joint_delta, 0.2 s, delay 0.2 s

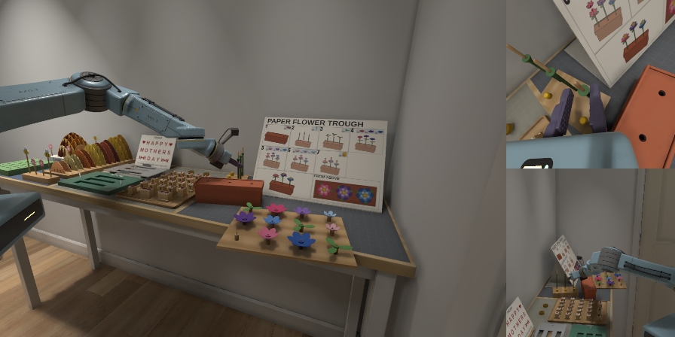R joints -53 74 -64 92 -26 -44 -80, 756 202 883, 83 16 -54, 19 -98 0, 26. Torso joints 508. Camera 538 -556 1084, 33 91 -26, 94 -34 2

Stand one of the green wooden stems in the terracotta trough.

R498502497498499500505500
